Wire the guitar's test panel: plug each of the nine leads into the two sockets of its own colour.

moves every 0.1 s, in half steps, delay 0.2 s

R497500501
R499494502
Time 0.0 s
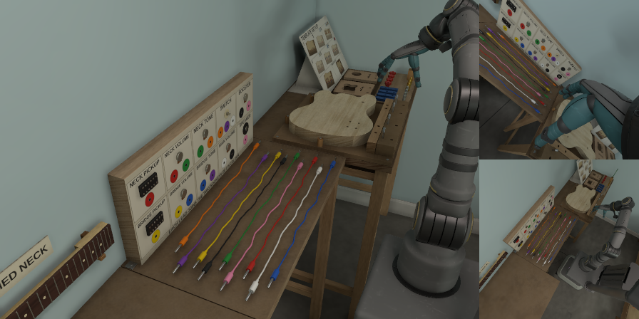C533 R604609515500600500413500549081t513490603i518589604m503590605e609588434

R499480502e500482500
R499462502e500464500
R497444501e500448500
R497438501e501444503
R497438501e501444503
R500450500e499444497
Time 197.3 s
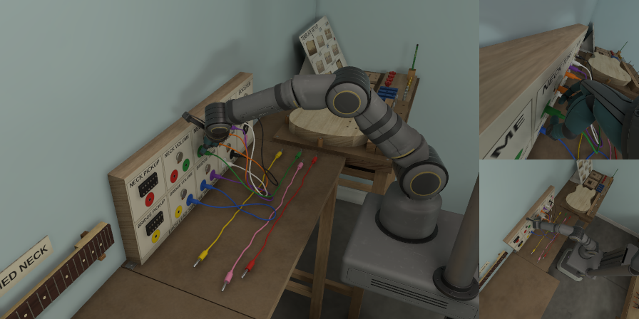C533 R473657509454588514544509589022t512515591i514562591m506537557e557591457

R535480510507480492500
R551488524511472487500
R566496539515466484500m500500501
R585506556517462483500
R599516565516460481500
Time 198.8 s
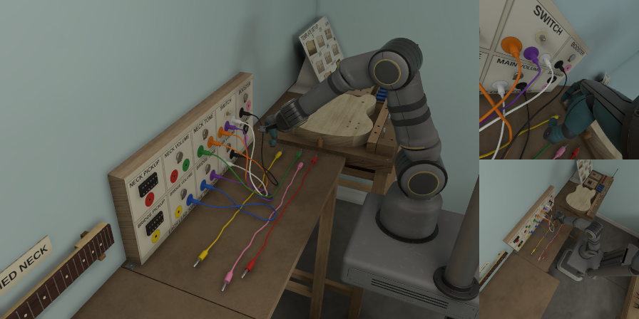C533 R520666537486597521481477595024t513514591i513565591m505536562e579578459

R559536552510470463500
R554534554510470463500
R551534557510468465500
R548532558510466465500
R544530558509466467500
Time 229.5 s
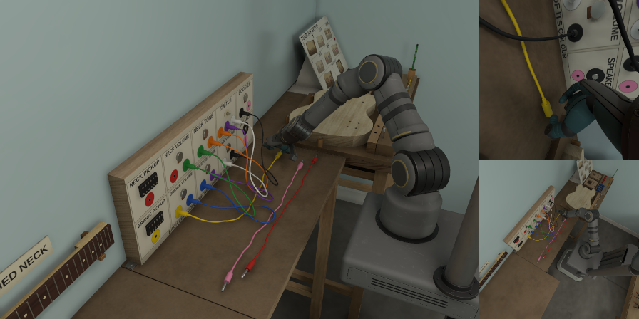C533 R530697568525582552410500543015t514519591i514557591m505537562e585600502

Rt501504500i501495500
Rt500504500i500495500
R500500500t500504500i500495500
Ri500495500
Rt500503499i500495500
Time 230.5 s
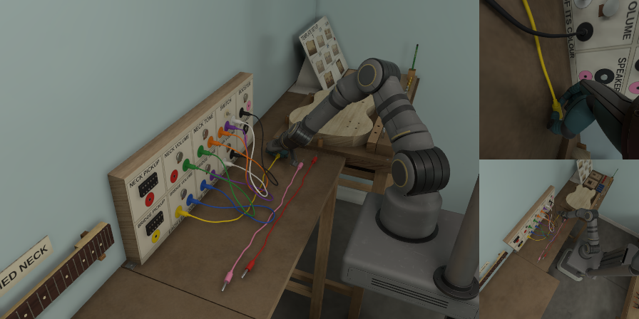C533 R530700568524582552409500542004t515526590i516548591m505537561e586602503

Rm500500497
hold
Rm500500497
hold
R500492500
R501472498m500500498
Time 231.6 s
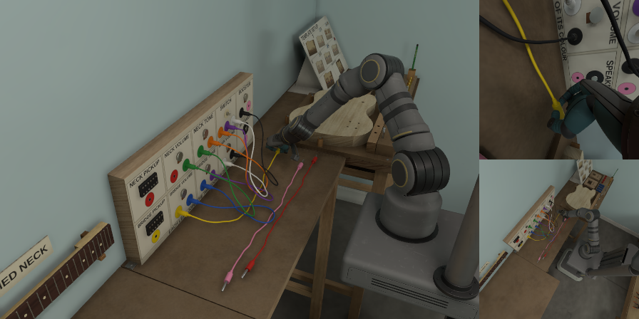C533 R530694567522582552408500539003t515527590i515548591m506537554e586598500

R518464410487456506500
R519468393487452506500
R520472381487452506500
R519474376487450506500
R516474373488450504500
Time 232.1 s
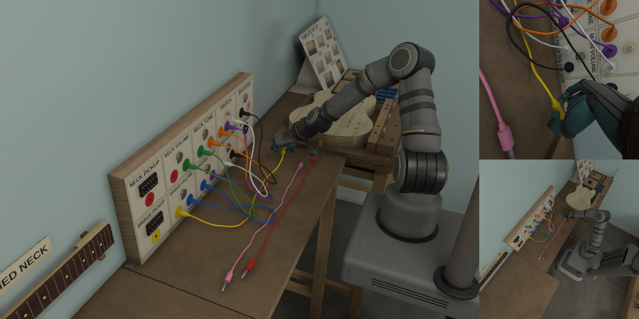C533 R533686549503587549400498509003t515527590i516547592m506538552e606590495

R512476373486450503500
R507476374486452503500
R503476379486452503500
R498472381486452503500e547502474
R492470385486450503500
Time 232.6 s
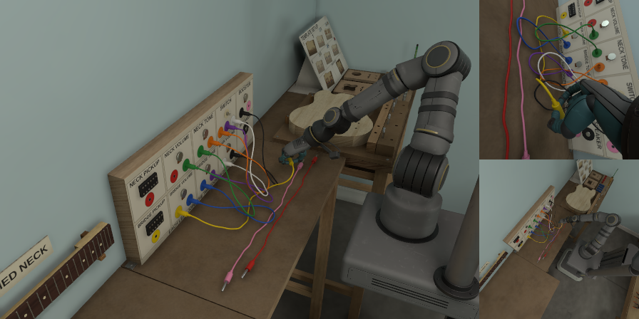C533 R535681523486591539403495476003t515527590i516547592m506538552e623590489

R484468388486450503500
R477466390487450501500
R468464390487450501500
R457464392487452501500
R444464392488452502500
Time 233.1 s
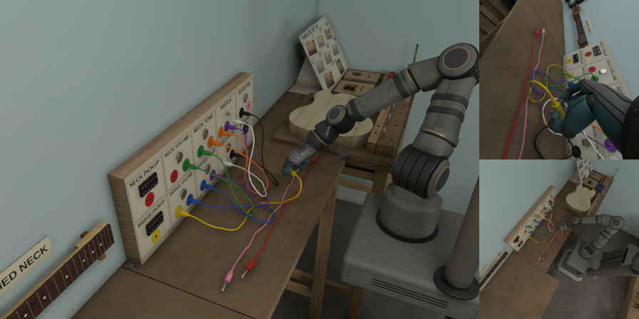C533 R532675499474594524417491445003t515527590i516547592m506538552e627589486

R432468391490454503500
R417476394494458504500e426502539
R409488399496464505500e406504540
R400500406498470506500e392508539
R397512414500474506500e381514534
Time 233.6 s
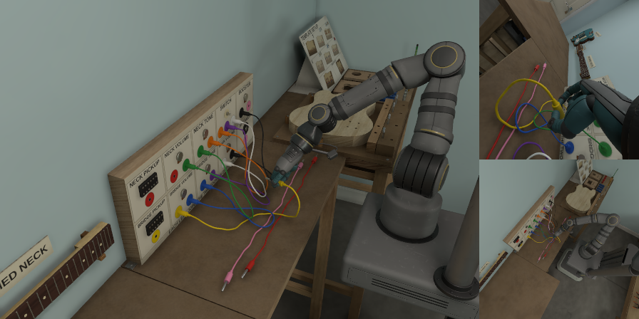C533 R520669479468594510436487425003t515527590i516547592m506538552e620590491

R392522420501478507500
R390530426504482506500
R387538431506486507500t502515493i503484488
R386544435509488506500
R384550439510490506500
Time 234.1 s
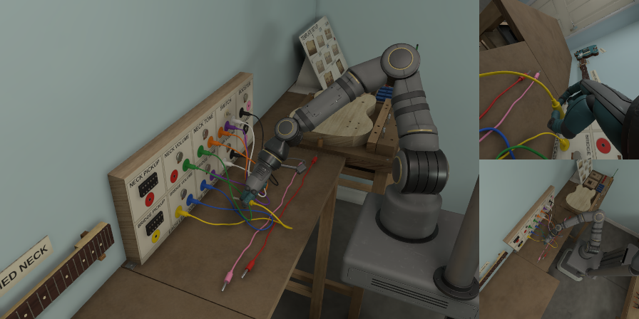C533 R496673461463593505451485414003t515527590i516547592m506538552e590594497

R383554443512492507500
R381556448516494509500
R380556454520494510500
R382554466523494511500
R390550480526496510500
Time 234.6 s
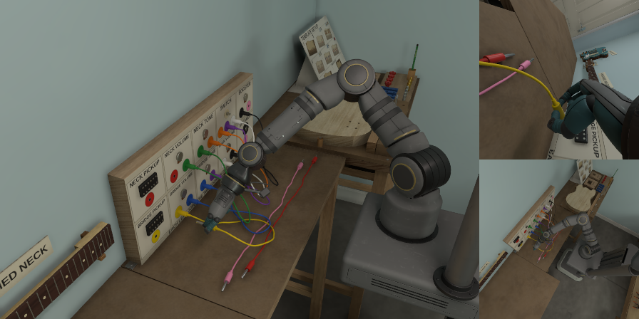C533 R472684449459590510457491410003t515527590i516547592m506538552e564602490

R406540497520498508500
R427528510
R455514515
hold
hold
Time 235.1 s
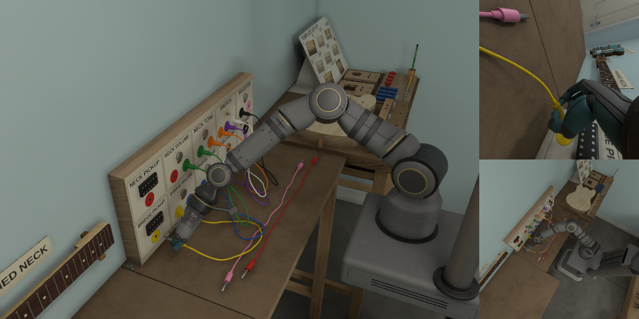C533 R455691447454587520460500408003t515527590i516547592m506538552e551609481

hold
R501500503
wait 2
R497504503
R491512507
R486514509
R484510509
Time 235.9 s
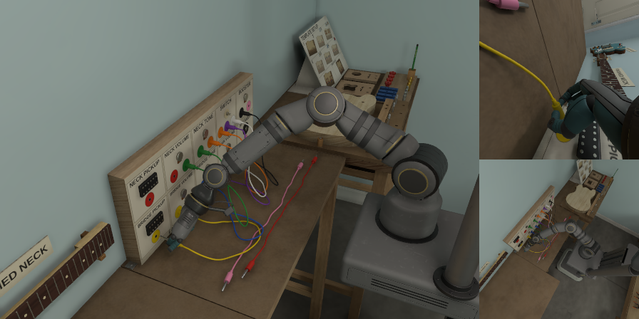C533 R453692448454586520459500409003t515527590i516547592m506538552e549612480

R484502509
R486498507
R489498506
R489496506
hold
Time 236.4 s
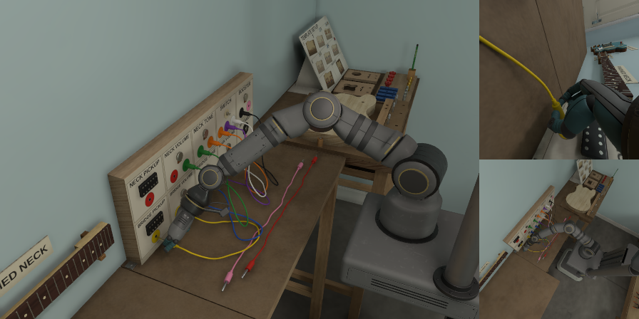C533 R450694450454587520459500409003t515527590i516547592m506538552e547615480

hold
R499498502
hold
hold
R499498502t503519491i505481484
R497494503t504522488i506479481
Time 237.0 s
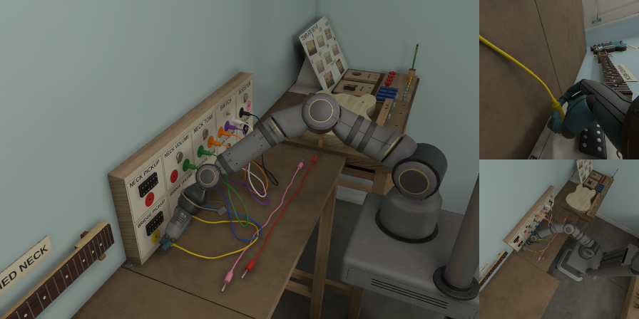C533 R448694450454586520459500409003t515527590i516547592m506538552e547616480

R496492505t504523487i506479480
R493490506t504524487i506477480
R491490507
R488492508501500503500
R487494510
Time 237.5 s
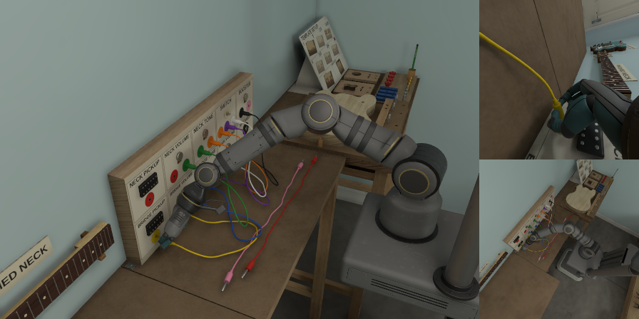C533 R447693451454587520460500408003t516528590i516547592m506538552e546616479

R487496512
R484496513
R482498512
R483496510
R482496512
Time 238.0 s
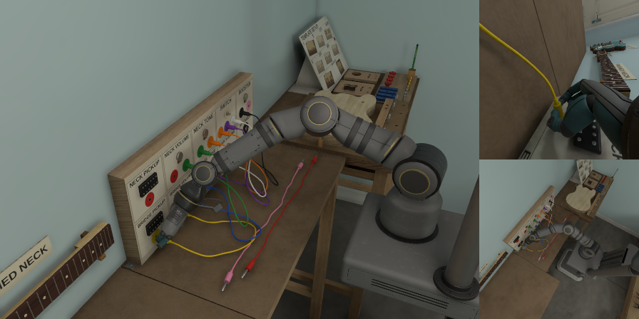C533 R446692451454586520460500408002t516528590i516547592m506538552e546617479

R480496513
R477496515
R476496516
R474496517t500524485i505478482
R472496517
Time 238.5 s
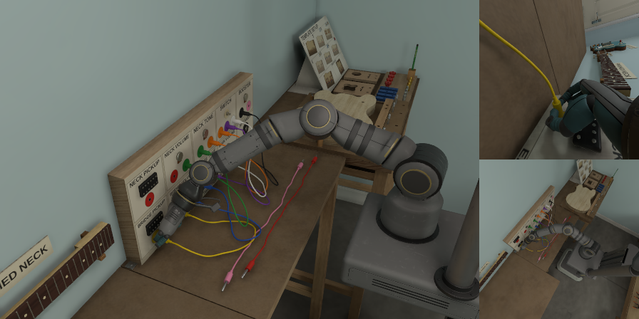C533 R444692452454586520461500408002t519527590i516547592m506538552e545619478

R474498516
hold
hold
hold
hold
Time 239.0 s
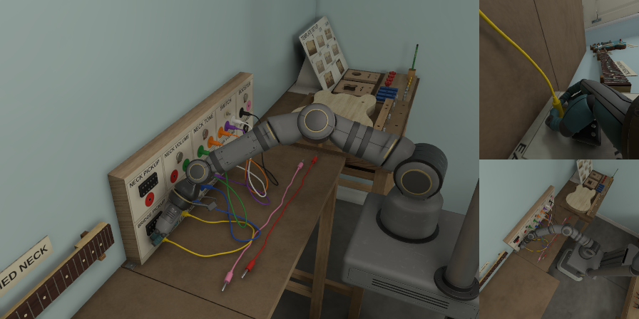C533 R442692453453586520461500408002t519528589i516547592m506538552e544621478

R493496506t499514493i502486491
R499496502t500501499i500498499
R501496503t500499500i500501500
R501496503t500499500
R502490501t500498500i500502500
R505482498500500500500t499498500i500502500
R510470496t497492500i499510499m500500502
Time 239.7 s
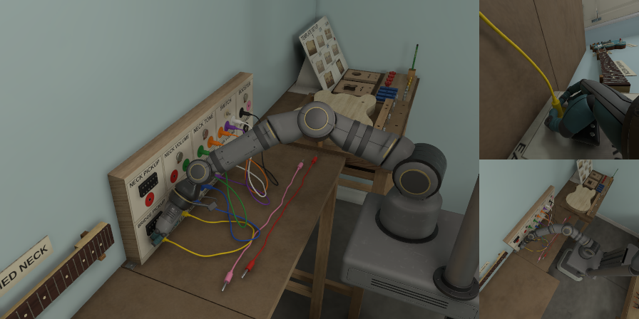C533 R442692453453586521460500408005t520526590i516549593m506538552e544620478

R517462494t495490501i498510499m500499507
R522456494498502499500t496494501m500499506
R525456491494506498500t497500500i499503500m500499508
R528454490489514496500t499503500
R528450490483520493500
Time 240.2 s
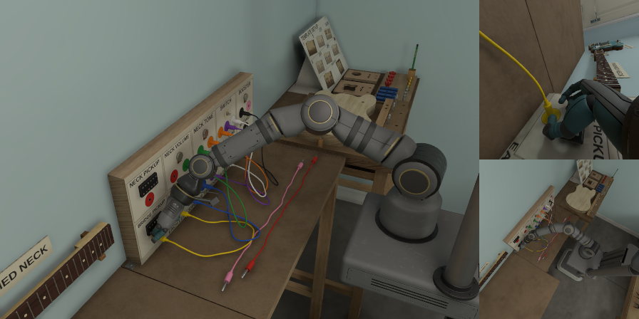C533 R445686452453586521459500409019t515517591i514559592m506537558e547613478

R532442491480526492500
R536432491476530490500
R540422490474534490500
R542416487472534489500
R542412487472534489500
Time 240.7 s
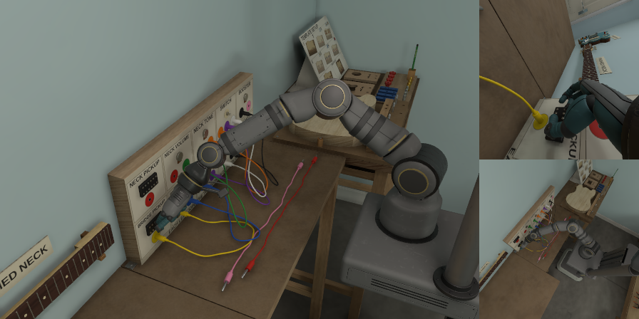C533 R451674450460590517445491417016t515519591i514559592m506537562e554601477

R540410486472534489500
R536414486474534490500
R532422489473534491500
R526436493475530492500
R521448496479526494500
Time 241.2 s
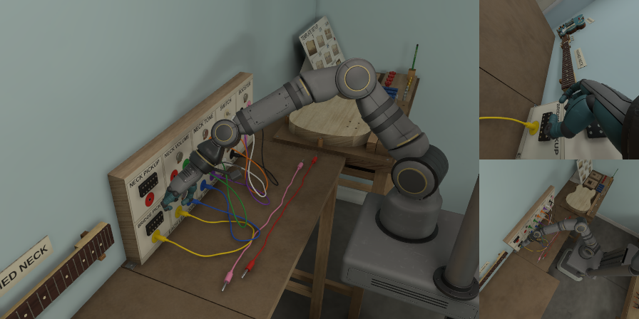C533 R459657446470595507426482435016t515519591i514559592m506537562e565588472

R517460496484518496500
R515466495488512497500
hold
R506488500496504499500
hold
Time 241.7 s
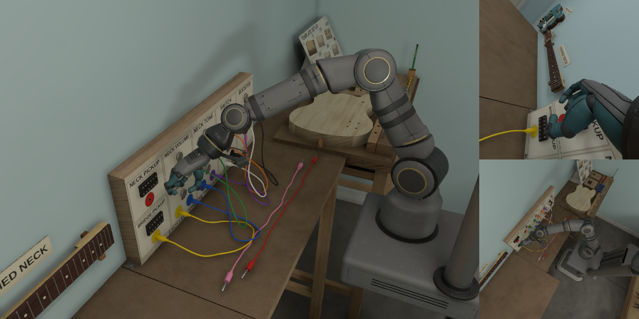C533 R463648445474596500417477449016t515519591i514559592m506537562e570584469

hold
hold
B500499500
R500498500 B499490501
B498476502
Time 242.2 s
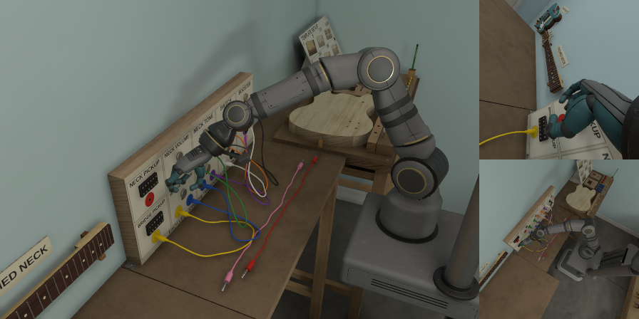C533 R464647445474597499416477451016t515519591i514559592m506537562e571583468

B498465503
B498465503
R499500502 B499475503
hold
hold
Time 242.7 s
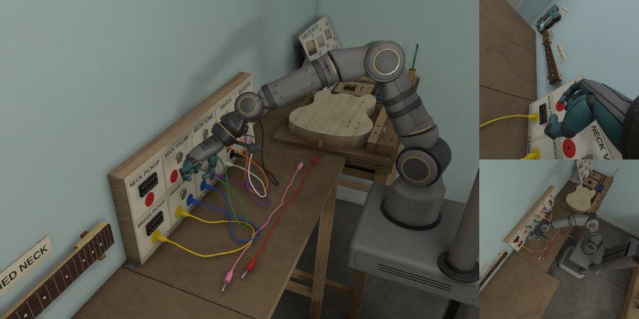C533 R471646456474597498416477451016t515519591i514559592m506537562e577583479

hold
hold
hold
hold
hold
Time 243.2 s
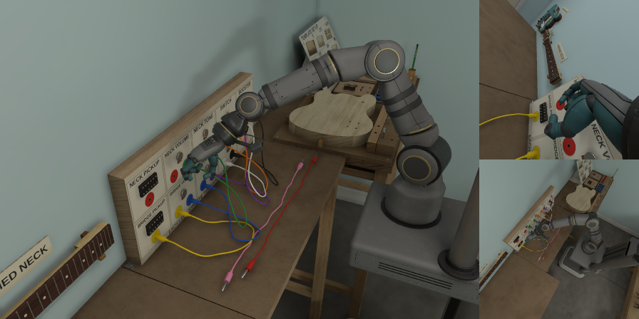C533 R471647456474597498416477450016t515519591i514559592m506537562e578583480

R500490500498502499500t499495500i499505500
R502482501497506497500
R502480501495514496500
R505486498494520493500
R511500494491528490500
R519512490488536487500
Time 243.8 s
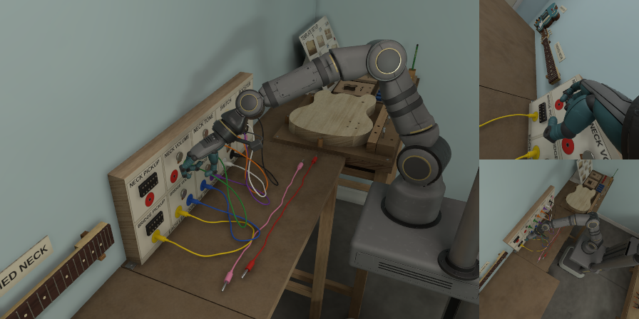C533 R471644456476597498414477455023t514515591i513564592m506537562e579582478

R527528487484540485500
R535538484484542487500
R545550479480542490500
R552558473480542492500
R561568471477542493500
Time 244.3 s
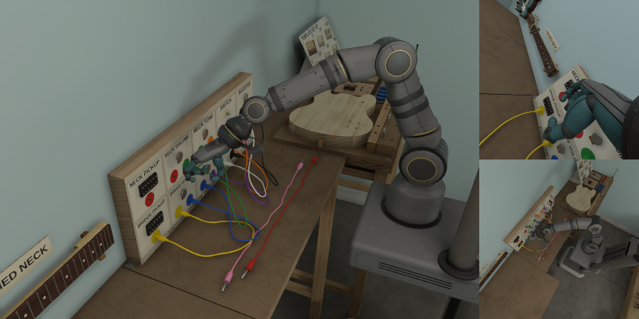C533 R476649453484598494404483480023t514515591i513564592m506537562e582579470

R568574469474542494500
R576582472472540495500
R582586479469538496500
R583588492467536497500
R582590505467534497500
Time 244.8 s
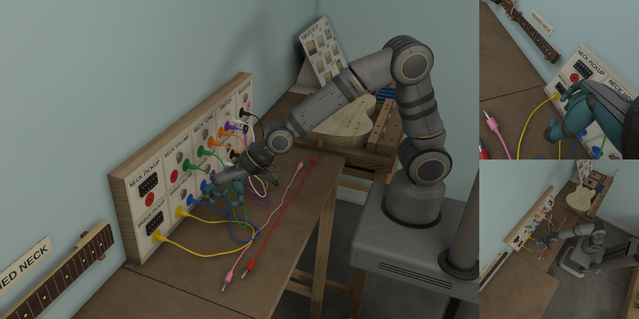C533 R489664446484597481402486511023t514515591i513564592m506537562e586577462

R575586513465532497500
R566582513464530499500
R546570508464526499500
R528562500467522497500
R510552491475518499500e449526510
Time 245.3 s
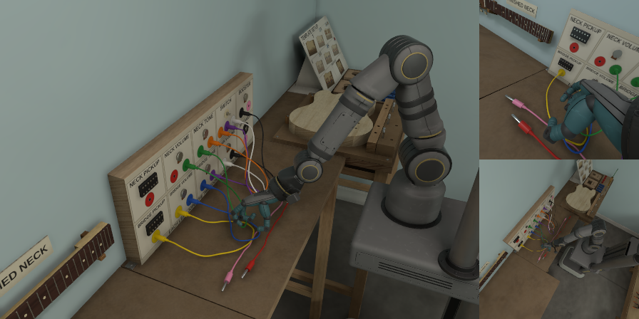C533 R504681446479590463407493536023t514515591i513564592m506537562e583578466

R500546485483512500500e450526502
R496532488
R497518492496502500500
R498506499498502499500
hold
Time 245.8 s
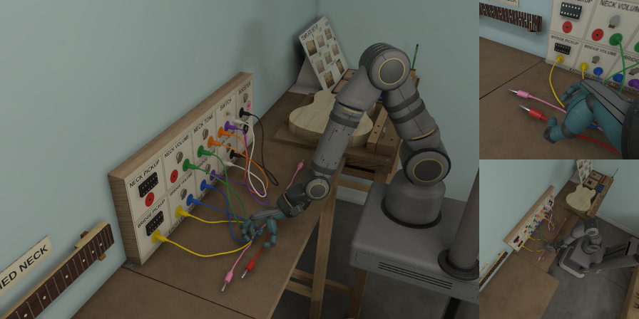C533 R506691444475584452411499546023t514515591i513564592m506537562e574583467

hold
hold
R493512486t501505500i501495500
R485526473500502500500
R479540461t500504500i501495500
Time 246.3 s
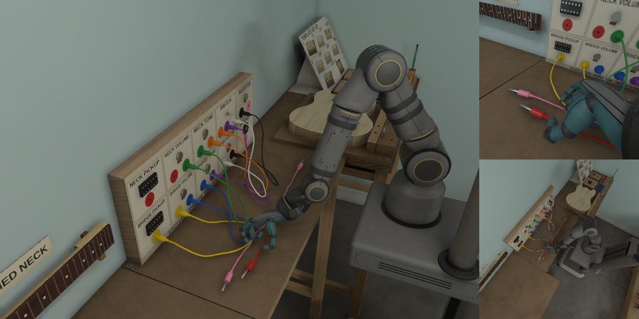C533 R506691443475584452411500546023t514515591i513564592m506537562e574583467

R479548461500504500500i501495500
R484544470t500502500i501495500
R490534481i500495500
R497520492t500503500i500495500
Rt500503500i500495500
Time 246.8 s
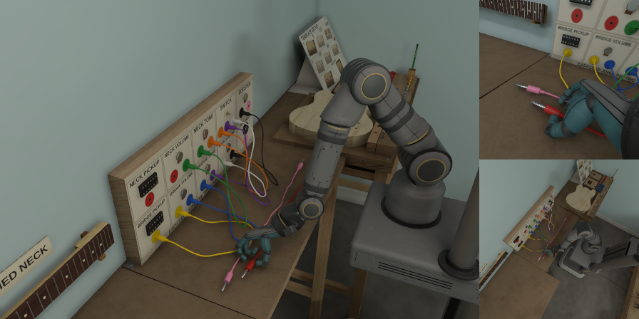C533 R502699437474584452412500548014t514520591i515556592m506537562e566589464

Rt500504500i500495500
R499500502i501495500
Rt501504500i501495500
Rt500504500i501494500
Rt500502498i500497498
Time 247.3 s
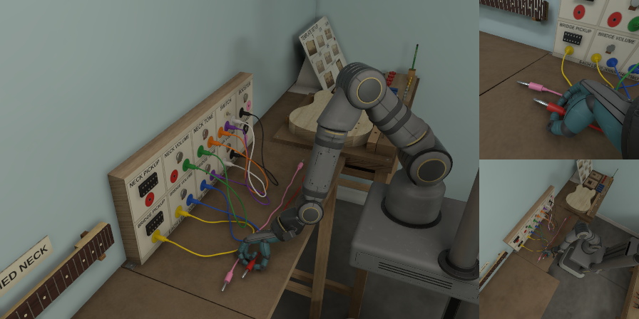C533 R502701436474584452412500548006t514525591i515549592m506537562e563591463

Rt501508495i502492494m500500498
Rt502514492i503487490m500500497
Rt501509496i502492495
Rt501511496i501490495m500500497
R499484502498502499500t501507498i501493497m500500497
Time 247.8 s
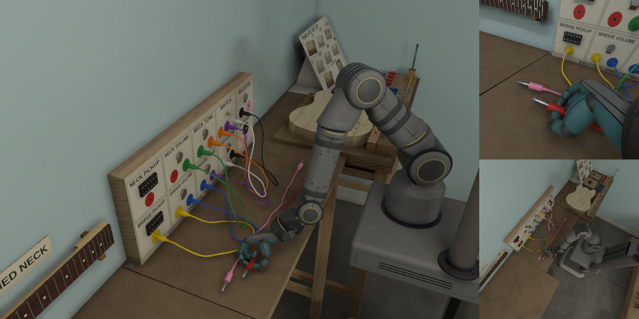C533 R502701436474584452412500548003t515526590i516547591m506537560e563591463

R499460504496502499500
R494436509489508496500m500500497
R485422516480514492500
R467418528472522489500
R451422543467526485500m500500498
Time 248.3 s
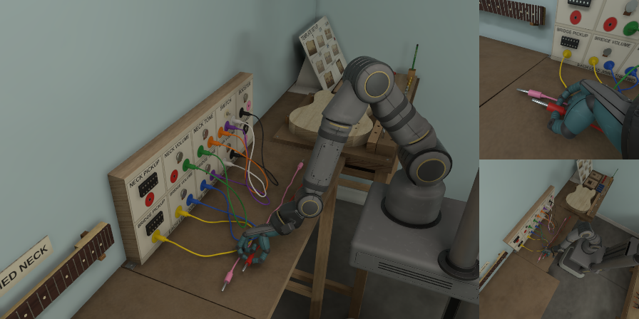C533 R501693437474582449414504551003t514526590i517547592m506537556e570586464

R438428553466528482500
R431436561467530480500
R434444558469532481500t502508496i500492495m500501498
R444454549473536481500t502510495i500490494
R455462538475538481500t502512494i501489493
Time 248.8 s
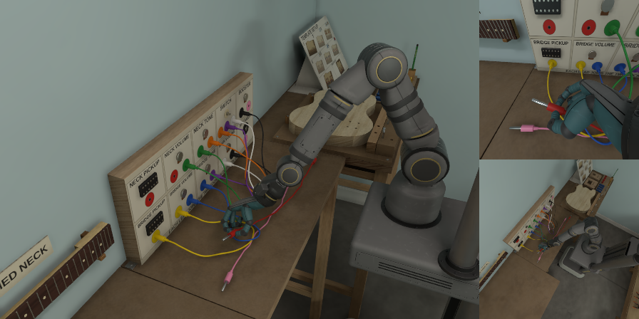C533 R490680445472573438426525562003t514526590i517547592m506537554e575582470

R467466530480540481500t502513494i501487492
R474470526481542482500t502509496i498491495
R481472525485542483500t502507497i499493496
R485474526487544484500
R487474527491546486500
